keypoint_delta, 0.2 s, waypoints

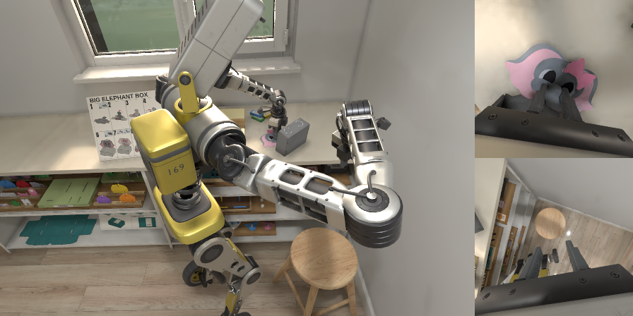R 294 605 605, 18 98 11, 53 0 -85, 46. L 147 905 1157, 0 100 0, 48 0 88, 28. Base. Camera 923, -4 67 74, 100 5 0

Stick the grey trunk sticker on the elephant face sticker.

L500502500507500513493500487 B500500500
